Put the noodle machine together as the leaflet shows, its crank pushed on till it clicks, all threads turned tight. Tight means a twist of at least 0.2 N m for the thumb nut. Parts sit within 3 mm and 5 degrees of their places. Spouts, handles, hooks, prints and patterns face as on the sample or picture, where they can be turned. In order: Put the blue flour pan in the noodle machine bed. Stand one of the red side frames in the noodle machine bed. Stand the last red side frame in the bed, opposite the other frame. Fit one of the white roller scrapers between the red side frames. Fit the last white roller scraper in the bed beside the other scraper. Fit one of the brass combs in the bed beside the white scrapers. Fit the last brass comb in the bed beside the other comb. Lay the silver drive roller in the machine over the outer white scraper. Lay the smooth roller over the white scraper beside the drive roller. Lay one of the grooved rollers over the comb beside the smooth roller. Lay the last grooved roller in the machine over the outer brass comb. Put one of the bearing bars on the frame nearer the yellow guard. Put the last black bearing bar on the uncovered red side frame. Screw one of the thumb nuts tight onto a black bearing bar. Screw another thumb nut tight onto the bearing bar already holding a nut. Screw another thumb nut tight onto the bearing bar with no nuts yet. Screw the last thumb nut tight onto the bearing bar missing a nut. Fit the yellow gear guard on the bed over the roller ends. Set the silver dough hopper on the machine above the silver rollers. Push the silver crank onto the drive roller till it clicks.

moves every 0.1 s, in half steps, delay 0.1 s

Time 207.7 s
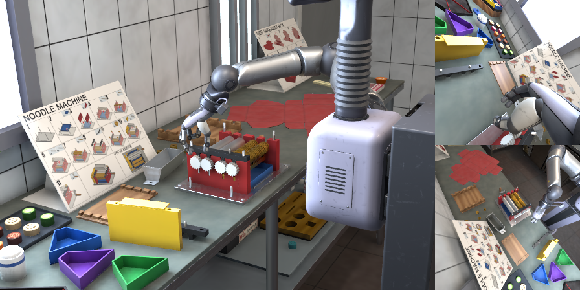C520 R481635610512599497403512521027t512520604i520559605m506559605r492534555e570581628

R477500452498552496500
R477500450498552496500
R477500450497552494500
R477498452497552494500
R477498452498552496500
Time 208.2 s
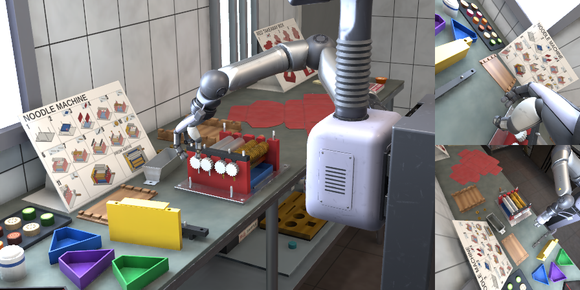C520 R477635601513599492415515551027t512520604i520559605m506559605r492534555e561576624

R479498452498552496500e440480464
R479500452496550496500
R479500452496550496500
R479502454496550496500
R481504456496552496500
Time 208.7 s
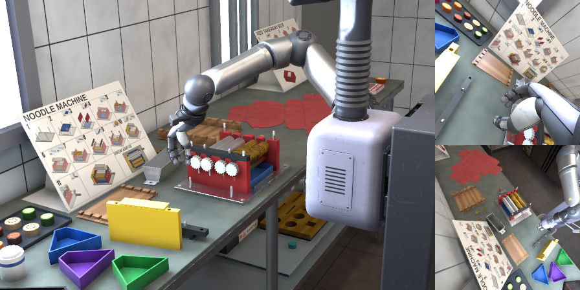C520 R472635592512598485438519576027t512520604i520559605m506559605r492534555e549572617

R481508458496552496500
R484510460496552498500e450500463
R484514462496550498500e452506465
R486518463496550498500e454510467
R486522465494550499500
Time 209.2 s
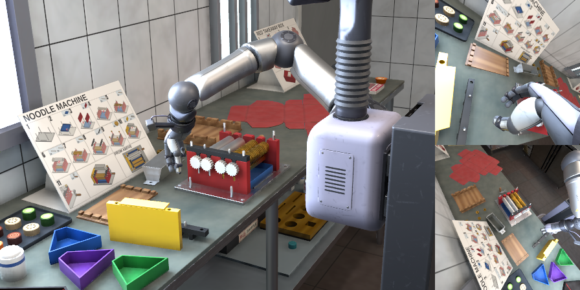C520 R469637584507597478469523592027t512520604i520559605m506559605r492534555e538571609

R487524469494550499500
R489530471494552501500
R491534475496552500500
R493538477496552500500e468524479
R494544481496550500500
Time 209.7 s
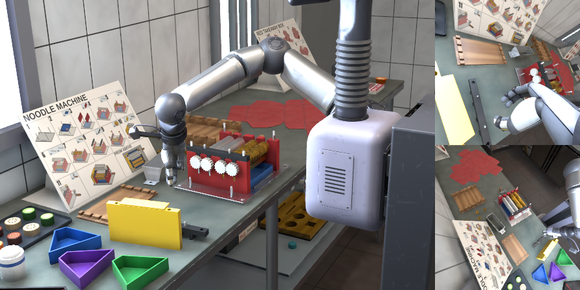C520 R466643578499596473503527596027t512520604i520559605m506559605r492534555e530573603

R496550484494550501500
R497554488494550501500
R499550492496544502500
R501544494496536502500
R502532496498524502500
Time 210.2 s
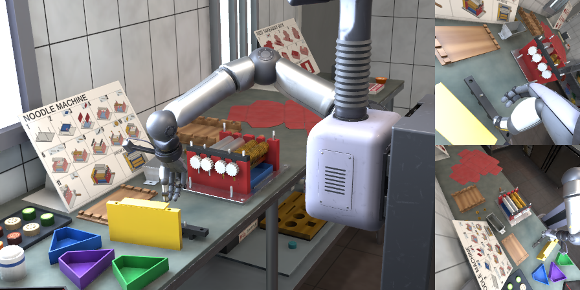C520 R465654575488595472536530588027t512520604i520559605m506559605r492534555e524579599

R502518498498514500500
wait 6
R502498500
hold
hold
hold
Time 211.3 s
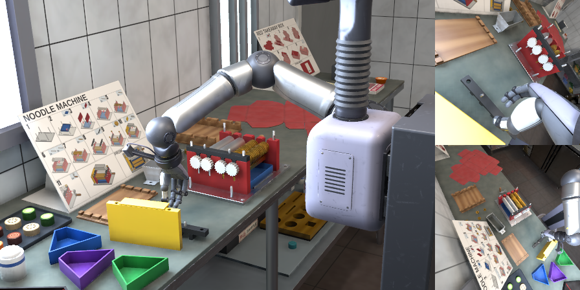C520 R465656575486595472542531585027t512520604i520559605m506559605r492534555e523581599

hold
R500520498t501503500i499498500m500499500e494516503
R500542498t501508498i499495499m499496499r500500499e490526501
R500558498t500501500i500499500m500499500r500500501e486534500
R500560498e486532498
R500554498e486532498
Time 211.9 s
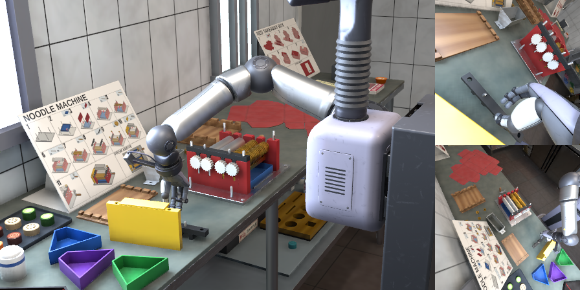C520 R465662576486595472542531585021t513524604i520556605m505556605r492534555e522584599

R500546498
R502532498
hold
hold
hold
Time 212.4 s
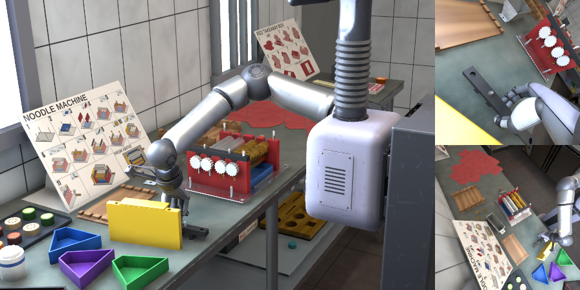C520 R465670575486595472542531585024t512521604i520558605m506557605r492534556e520588599

hold
Rt500505500i500495500m500495500
hold
Ri500494500m500495500
Rt500503499i500498499m499499499
Rt501511497i499495498m499496498r500500498
Rt502519494i498492497m499493497
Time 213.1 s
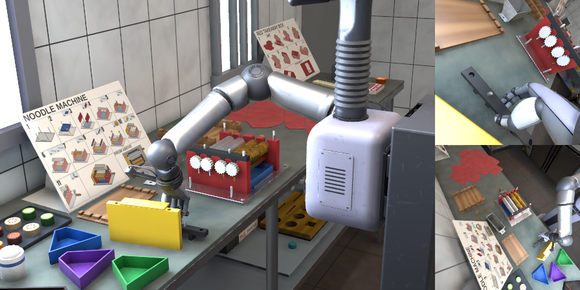C520 R465670575486595472542531585019t512523605i520554606m505554605r492534556e520588599

Rt502520493i498490497m500491496r500500497
Rm500490496
Ri499489497r500500498
Rr500500498
Rr500500498
